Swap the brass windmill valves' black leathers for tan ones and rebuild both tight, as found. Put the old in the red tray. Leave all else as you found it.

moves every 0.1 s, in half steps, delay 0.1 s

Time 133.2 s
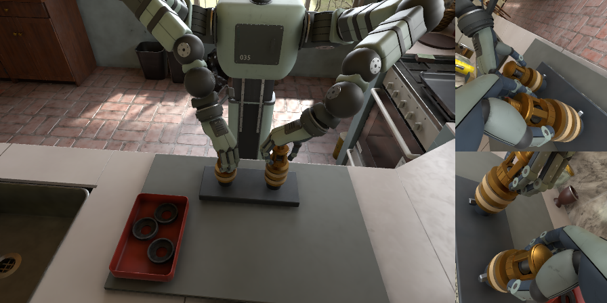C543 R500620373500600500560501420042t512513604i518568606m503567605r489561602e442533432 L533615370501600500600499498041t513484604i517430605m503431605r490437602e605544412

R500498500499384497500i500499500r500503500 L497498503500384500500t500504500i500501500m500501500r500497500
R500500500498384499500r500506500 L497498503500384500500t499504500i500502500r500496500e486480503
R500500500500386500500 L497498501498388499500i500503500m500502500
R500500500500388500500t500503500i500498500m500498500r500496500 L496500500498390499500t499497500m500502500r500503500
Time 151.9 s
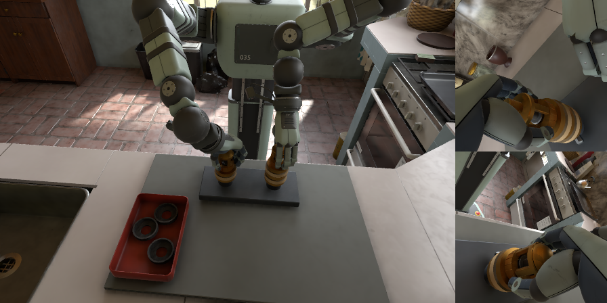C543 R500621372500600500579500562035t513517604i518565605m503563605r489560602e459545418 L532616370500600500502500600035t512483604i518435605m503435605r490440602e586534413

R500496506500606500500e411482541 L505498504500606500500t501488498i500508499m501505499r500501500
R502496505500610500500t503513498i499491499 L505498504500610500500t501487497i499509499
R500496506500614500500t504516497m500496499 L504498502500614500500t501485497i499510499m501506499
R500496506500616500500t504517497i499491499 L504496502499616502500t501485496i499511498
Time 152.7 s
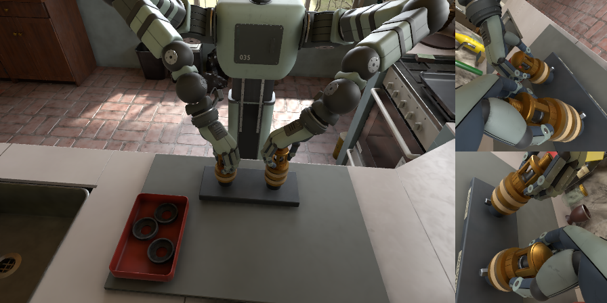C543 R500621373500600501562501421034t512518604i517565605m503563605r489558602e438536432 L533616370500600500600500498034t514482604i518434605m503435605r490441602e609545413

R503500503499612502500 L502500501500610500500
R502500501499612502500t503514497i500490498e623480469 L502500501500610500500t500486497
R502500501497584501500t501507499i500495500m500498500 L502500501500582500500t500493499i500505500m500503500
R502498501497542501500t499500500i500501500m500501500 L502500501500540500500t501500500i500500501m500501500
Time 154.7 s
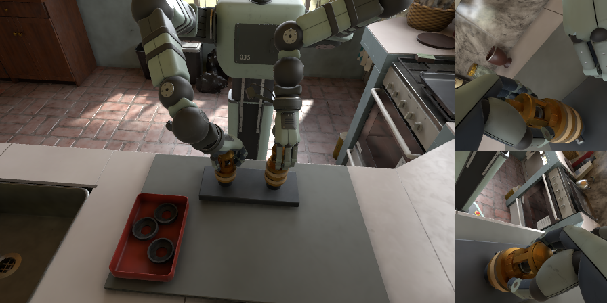C543 R500621372501600500576500565037t513516604i518566606m503564605r489562602e460545418 L532615370500600500498500600038t512485604i518432606m503435605r489438602e586534413

R500498504t501511498i500492499m500497499 Lt502484497i499510499m500505499
R500498504500514500500t501507499i500496500m500499500 L499500502500514500500t502486497i500508499
R500498504500554500500t501507499i500496500m500499500 L501500503502552501500t501489498i500507499m500506499r500502500e572520500
R500498504499590502500t502510498i500494499 L503498503502590501500t501487497i500507499
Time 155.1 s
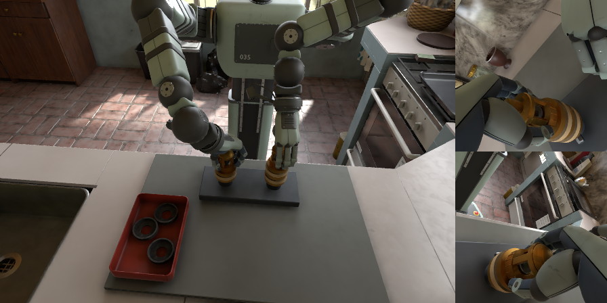C543 R500621372500600500581499559035t512516604i518565605m503564605r489560602e459545418 L532616370501600500505500600034t513483604i517435605m503436605r489439602e587534413

R500498506499606502500t502512498m500498499 L503498503500608500500t501485497i500508499
R501496507498610499500t503514497i499492499m500497499 L503498503499610502500t501489498i500506499
R500496506498612499500t503516497i499491499m500496499e437484543 L503498503499612502500t501489498i500507499e565546505
R500498504500614500500 L503498503500616500500m501505499
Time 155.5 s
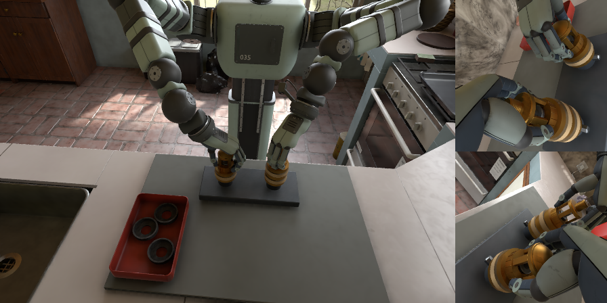C543 R500621373500600500599500487035t511517604i518564605m503563605r489560602e444539426 L533616370500600501572499570034t513482604i517434605m503436605r490441602e608541415

R502498505500616500500t504517496i500490498m500495499r500498500 L503498503498616499500t501488497i500508499
R502498505498616499500t504517496i500489498 L504498502499616502500t501486497i500509499m501506499
R502498505497612501500 L504500502499614502500t501484496i500510498
R503498503499610502500 L504500502500612500500m500507498
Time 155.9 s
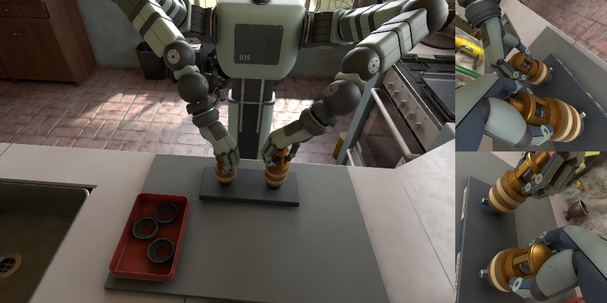C543 R500621373500600500558500419034t512517604i518564605m503563605r489558602e440534432 L533616369500600500600500494034t513482604i517434605m503436605r490441602e609546413

R501500503499610502500e608472474 L502500501500610500500
R502500501497608501500t503514497i499491498 L502502501500606500500t500487497i500509499m501506499
R502498501497576501500t501506499i499496500m500498500 L501500503500574500500t500495499i500504500m501502500
Rt499500500i500501500m500501500 L503500503t499500500i501500500m501500500
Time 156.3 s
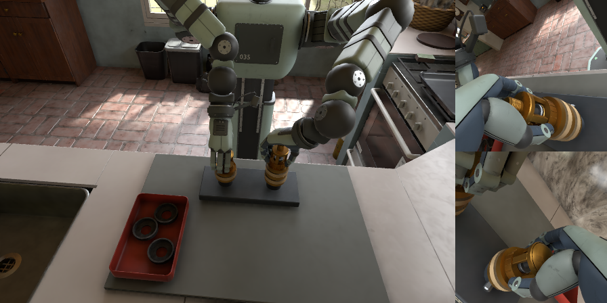C543 R500622373500600500487500401034t513517604i518564605m503562605r489558602e460528428 L533616369499600499568500427034t514481604i517434605m503436605r490441602e587543408

R502498501500474500500t499500500r500501500 L504500506501472498500t498501500i501500500m500499500r500499500
R501498503500424500500t499500500i500501500m500502500r500502500 L503500508501424498500t498501500i501500500r500498500
R500498504500398500500i500501500m500502500 L503498508500396500500t499501500i500499500m500499500e622520514
R501498503500390500500t500499500i500503500m500503500r500503500 L501496507500390500500t500502500i499498500m500498500r500497500
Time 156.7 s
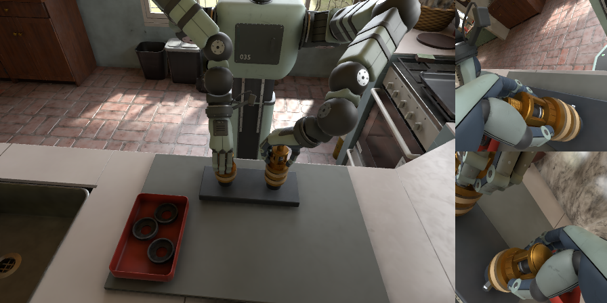C543 R500621373500600500514500401038t512515604i518566605m503565605r489559602e457528429 L533616369500600500586500448038t513484604i518432605m503434605r489439602e590543408

R499498502500388500500t500497500i500503500m500503500r500503500 L501494507500388500500t501503500i499497500m500497500r500497500
R500498500501386498500 L500496504500386500500t501502500m500498500
R500498500501384498500t500497500i500501500m500501500r500503500 L498498504499386502500t500502500i500499500r500498500
R500498500501384498500i500499500r500506500 L497498503499386502500t500503500i500501500m500501500r500496500e507490509
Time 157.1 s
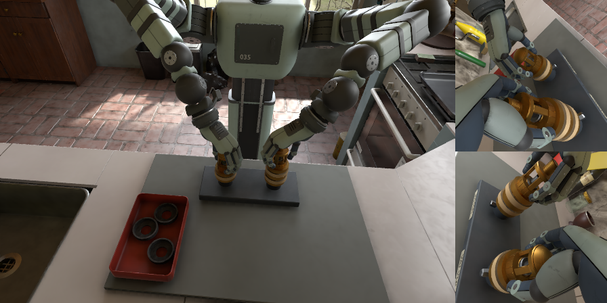C543 R500621373500600500581500441043t512513604i518569605m503568605r489562602e440535432 L533616370501600500596499527043t513486604i517430605m503431606r489436602e611547413

R500500500500384500500 L497498503500386500500i500502500r500496500
R500500500500388500500 L497498503500388500500t499502500i500503500e432466487
R499500502501390498500t501504500i499497500m501497500r500495500 L496498500498388499500t499496500m501503500r500505500
R499500502501390498500t501506500i499494500m501495500r500495500 L496500500498390499500i501500500m501505500r500505500
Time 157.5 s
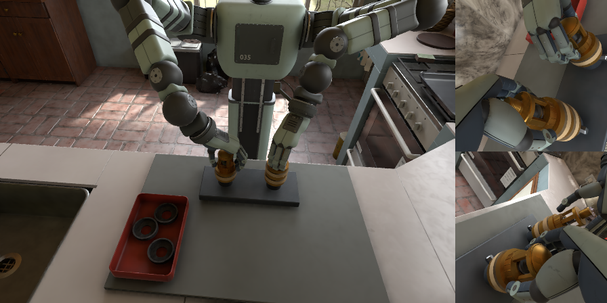C543 R500621372500600500598500519044t512511604i518568605m503568605r489568602e446540425 L533616370500600501547499588044t513488604i517431605m503432606r489433602e607542414

R498500504500410500500i500495500r500495500 L496498500498410499500t500495500m500506500r500505500
R500498504500452500500t500504500i500499500m500496500r500495500 L498498504498450499500t500496500i500499500m500506500r500505500
Rt500501500m499500500r500497500 Lt500498500i500502500m500501499r500502500
Rt500507499i500495500m500498500 Lt501492499i500506500m500503499
